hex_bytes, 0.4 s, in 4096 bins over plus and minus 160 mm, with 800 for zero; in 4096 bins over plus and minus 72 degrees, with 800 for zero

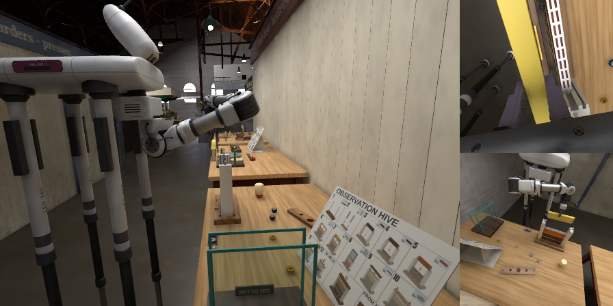R -90 191 1214, -1 100 7, 100 1 4, 23. Base. Camera 560, -1 19 98, 100 3 0

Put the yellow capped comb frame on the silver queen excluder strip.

81A94E82E7F28107FEFFF800800800
